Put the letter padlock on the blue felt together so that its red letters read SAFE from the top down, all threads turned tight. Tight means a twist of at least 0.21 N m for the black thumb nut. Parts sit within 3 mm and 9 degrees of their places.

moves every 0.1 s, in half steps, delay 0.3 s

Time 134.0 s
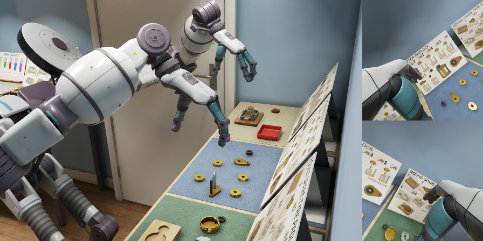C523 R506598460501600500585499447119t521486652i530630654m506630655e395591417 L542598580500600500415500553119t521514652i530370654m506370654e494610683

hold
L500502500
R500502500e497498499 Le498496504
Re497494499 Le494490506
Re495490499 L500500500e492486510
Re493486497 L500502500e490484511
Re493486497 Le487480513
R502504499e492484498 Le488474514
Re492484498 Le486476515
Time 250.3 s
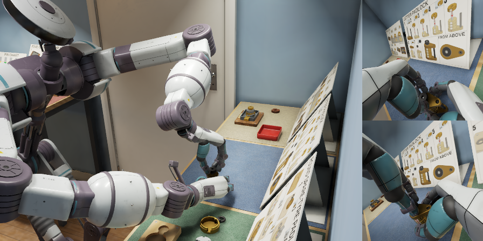C523 R516671512504545589600500496032t522531653i530583655m506583655e394608417 L517657512503600502416504446018t521462653i533424654m508423654e513570602

Rt503523494i499483495m501492498
hold
hold
L501500502501524502500
L501500502501552502500
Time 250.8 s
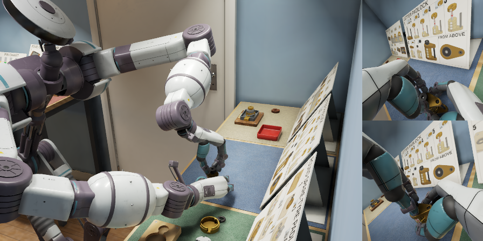C523 R516671512504545589600500496030t521532653i530583655m506583654e394608417 L517657512503600502416504446018t521462653i533424654m508423654e513570602

Rt503525493i499482495m500491497 L501500502500580500500e499484577
Rt503524493 L501502502498600501500
Rt503526492i499480494 L501502502498610501500e493498630
R500500500t503525493i499481494 L500502504498612501500e486504629
Rt504526493i499480494 L501502502498606501500
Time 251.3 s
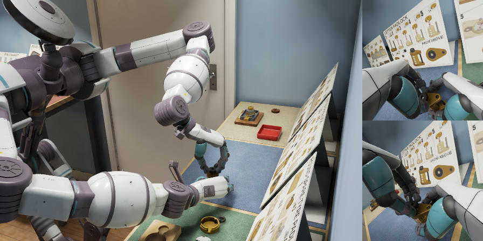C523 R516671512504545589600500496030t521532653i530583655m506583654e394608417 L517657511503600501400503507018t521462653i533424654m508423654e513567617

Rt503523494i500482495 L501502502497596502500e481510602
L503502501497584502500e481490570
L502502499497568502500
Rt504525493i499482494 L502502499497558502500e489488525
Rt504524493 L503504501499556503500
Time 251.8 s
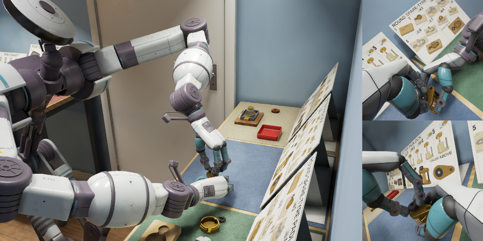C523 R516671512504545589600499496030t521532653i530582655m506582654e394608417 L517657512503600499437503578018t521462653i533424654m508423654e509567643

Rt504523494i499483495 L502502499499554503500
L502502499499550503500e501512506
Rm501492498 L502502499498548501500e507546512
L502504499498548501500e512572512
L502504499499548503500e513580506
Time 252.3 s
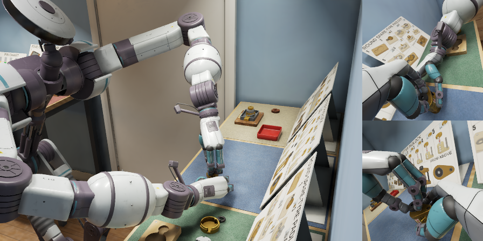C523 R516671512504545589600499496030t521532653i530582655m506582654e394608417 L517657512502600498487503599018t521463653i533424654m508424654e507565646

Rt504524493i499482494m500492497 L502504499499554503500i500505499m501506499
L499504498499562503500
Ri499483495 L499502498499566503500
Rt504527492i500481494m500492497 L499504498501572502500
Rt504530490i500479493m501491496 L499504498503586501500e520536423
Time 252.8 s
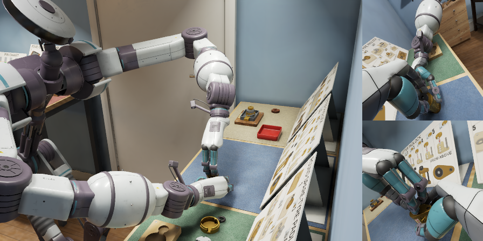C523 R516671512504545589600499496030t521532653i530582655m506582654e394608417 L517657512500600496531503595018t521463653i534424654m509423655e510582647

Rt505534489i500477492m501490496 L498504497503598501500e521524399
L498504497504606502500
Rt504527492i499481494m500492497 L498504497504612502500e513512373
Rt504524493i499483495m500493498 L498502497503614501500e507492370
Ri499484495 L496502498504608500500e500480379
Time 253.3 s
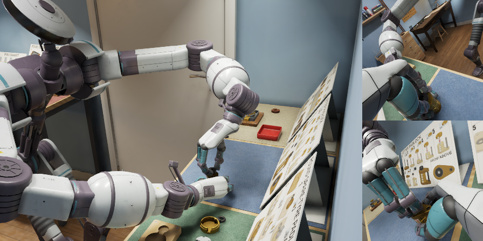C523 R516671512504545589600500496029t522532653i530582655m506581654e394608417 L517657512497600497594503533018t521463653i534425654m509423655e515591627

Rt504527492i499481494 L496502498506588499500
Rt505531490i499479493m501491497 L497502499506564499500t501490497i499504499m499505498e495490433
Rt505534489i499477493m501490497 L498500501504534500500t500497499i500501499m500501499
L498498501502506499500t499500500i500499500m500499500
L498498501502476499500t499500500
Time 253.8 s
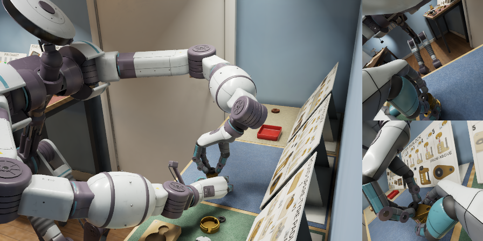C523 R516671512504545589600499496030t522531653i530582654m506581654e394608417 L517657512496600500591503459018t521463653i534425654m509424655e515589602

Ri500478492 L498496501502448499500i500499500m500498500e504500537
L500496500500420500500t500500499i500498500
L500498500498398501500t501502499i500496500m500496500e502502601
Rt505531490i499480493m500492497 L499500503498388501500t501505500i500492500m500493500e496492619
Rt504525493i499484495m500494498 L499498503497386499500t501506500
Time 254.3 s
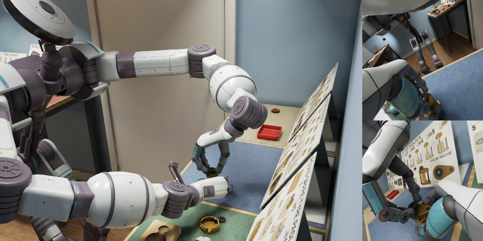C523 R516671512504545589600499496029t522531653i530581655m506581654e394608417 L516657511497600501599503489023t520466653i534423654m509422654e516589609

Rt504528492i499482495m500493498 L501496502496390500500t501503500i500496500e484486621
Rt504526493i500483495m501494498 L501500502496396500500t501499500
Rt504528492i500482494m501493498 L500496500495410499500e479470587
Rt505531490i500479493m501492497 L498498501495426499500e481462565
L498498501496432500500
